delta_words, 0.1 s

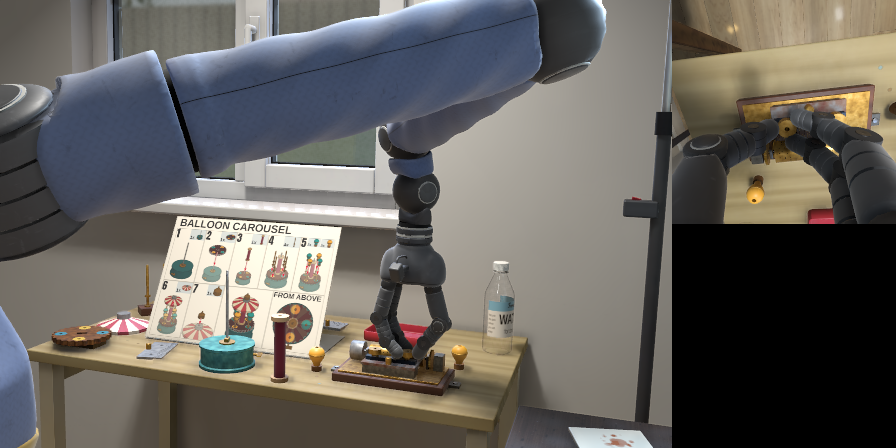R 132 377 1251, 0 100 1, -87 -1 50, 9, tips 0 -17 176, 15 16 178, -15 12 178. Camera 446, 0 14 99, 100 -2 0

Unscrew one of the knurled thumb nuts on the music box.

R left 1 near 1 ccw 23 close 9t500506498i500493497m500494498
